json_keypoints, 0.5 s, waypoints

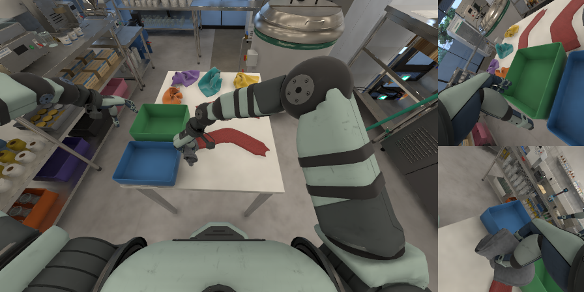R 428 133 914, 0 0 -100, -19 98 0, 18, tips 12 10 105, 14 41 105, 3 40 106, -11 40 103. L 547 373 988, -1 0 -100, -88 47 1, 80, tips 12 7 104, 17 -86 105, 3 -86 105, -11 -86 103. Base. Head 0 56. Camera 126 3 1411, 56 0 -83, 0 -100 0
{"right": {"points": [427.6, 133.4, 1034.1, 431.3, 114.7, 914.1, 424.1, 151.8, 914.1], "thumb": [12.1, 10.4, 104.8], "index": [14.3, 41.2, 104.9], "middle": [2.7, 40.5, 106.5], "ring": [-11.5, 40.5, 102.9]}, "left": {"points": [548.1, 372.5, 1107.7, 503.0, 396.5, 988.1, 591.4, 349.4, 987.3], "thumb": [12.3, 7.0, 104.3], "index": [17.5, -85.7, 105.4], "middle": [3.4, -85.8, 105.1], "ring": [-10.9, -86.4, 102.6]}, "base": [0.0, 0.0, 0.000], "head": [0.000, 0.978]}

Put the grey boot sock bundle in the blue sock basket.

{"right": {"points": [426.2, 146.2, 1050.4, 428.2, 134.0, 930.5, 424.0, 157.6, 930.4], "thumb": [13.8, 34.1, 100.7], "index": [16.4, 30.1, 100.5], "middle": [3.8, 34.4, 102.7], "ring": [-10.7, 38.4, 102.0]}, "left": {"points": [579.7, 385.7, 1112.6, 534.8, 409.8, 993.0, 623.3, 362.8, 992.3], "thumb": [12.5, 6.8, 104.4], "index": [17.4, -85.2, 104.8], "middle": [3.4, -85.2, 105.1], "ring": [-10.8, -86.5, 102.6]}, "base": [0.3, 0.1, 0.000]}
